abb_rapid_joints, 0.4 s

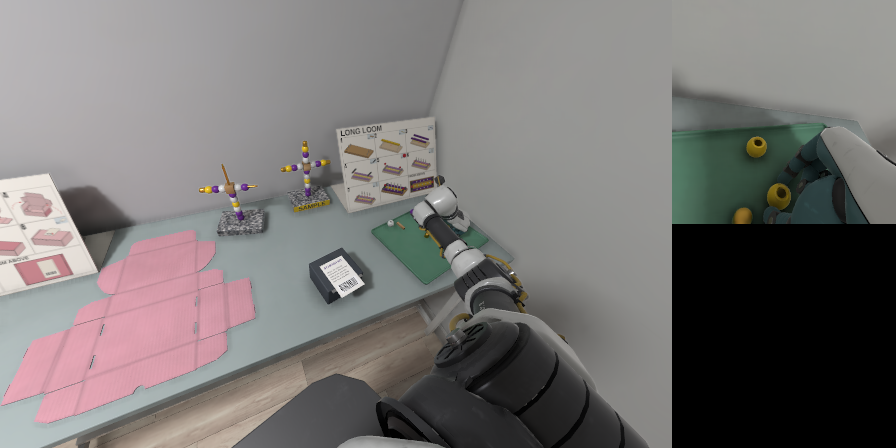R joints 15 54 58 12 -79 117, 330 -771 23, 23 -19 -96, -63 -77 0, 13, tips 15 27 124, 15 66 125, 6 44 74, -10 40 66, -21 39 60. Torso joints 305. Base. Head -35 41. Camera 91 -55 628, 57 -43 -70, -58 -81 3
MoveAbsJ [15.4,53.5,58.3,11.7,-79.3,116.6], vmax, fine, tool0;
g_MoveTo 12.8;
Set_thumb [15.3,26.8,124.0];
Set_index [15.1,65.7,125.4];
Set_middle [6.1,43.5,74.4];
Set_ring [-9.6,40.2,66.0];
Set_little [-21.1,38.8,59.5];
Set_torso [305.3];
Set_base [0.0,0.0,0.0];
Set_head [-35.5,41.3];

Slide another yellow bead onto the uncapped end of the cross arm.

MoveAbsJ [11.5,58.4,68.0,20.1,-85.3,119.2], vmax, fine, tool0;
g_MoveTo 0.0;
Set_thumb [16.2,38.4,120.8];
Set_index [16.6,53.8,122.0];
Set_middle [6.1,43.6,72.0];
Set_ring [-9.6,40.2,63.7];
Set_little [-21.1,38.9,57.3];
Set_base [0.1,0.2,0.0];
Set_head [-35.6,41.4];
